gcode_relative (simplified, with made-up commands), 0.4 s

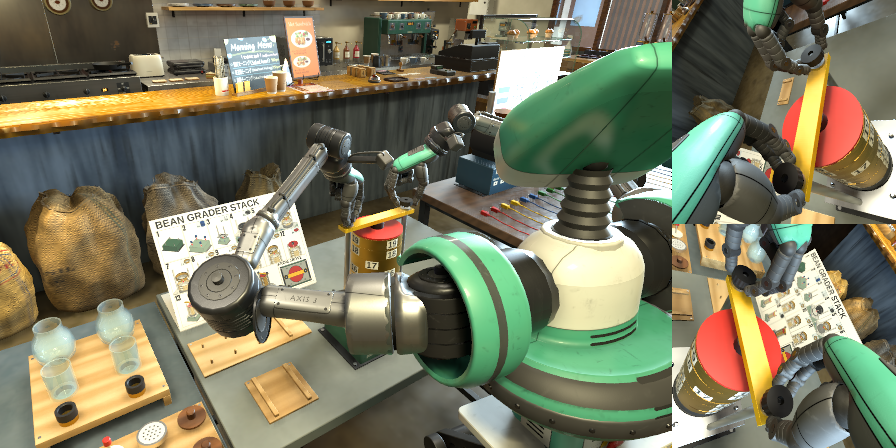R 502 -4 365, 0 0 -100, 51 86 0, 24, tips 13 26 124, 23 66 125, 6 64 124, -10 40 58, -21 41 53. L 468 158 366, 1 2 -100, -73 68 0, 25, tips 16 -26 124, 23 -66 125, 6 -67 124, -10 -41 58, -22 -40 53. Base. Camera -316 529 790, 82 -35 -45, -39 -92 1

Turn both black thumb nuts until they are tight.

T1 G91 G1 X-0.6 Y-0.3 Z-0.4 A0.0 B0.4 C-40.0 S9.1
T1 M100 (thumb) 1.3 0.4 0.4
T1 M100 (middle) -0.9 1.0 0.9
T1 M100 (ring) -0.5 0.8 -1.0
T2 G91 G1 X-0.1 Y-0.1 Z-0.8 A0.3 B0.5 C-41.3 S10.2
T2 M100 (thumb) -1.2 0.0 -0.3
T2 M100 (index) 0.5 1.0 -0.3
T2 M100 (ring) 0.1 -0.7 -1.4
T2 M100 (little) -0.4 -0.8 -1.8
